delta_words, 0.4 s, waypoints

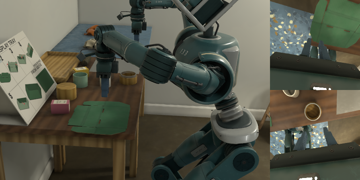R 19 477 1757, 0 100 0, 5 0 100, 50. L -93 507 1230, -1 100 1, 6 0 100, 24. Base. Camera 668, 1 37 93, 100 -3 0

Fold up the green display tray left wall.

R right 0 L right 14 down 57 near 34 tipaway 0 close 24 B500500500
